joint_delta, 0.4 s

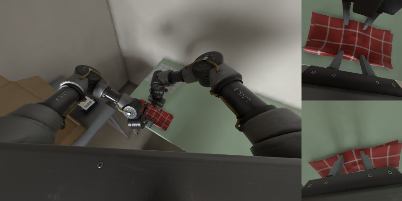R joints 81 -5 -126 72 -54 1 21, 498 -17 818, -1 1 -100, -50 -87 0, 50. L joints 70 9 -123 112 -44 -59 -31, 398 32 823, 43 -25 -87, -49 -87 1, 50. Torso joints 833. Base. Head 3 58. Camera 119 4 1514, 53 3 -85, 5 -100 0

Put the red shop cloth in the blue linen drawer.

R491497496486505501493500 L496500493485527506476500 B500500500 E499500
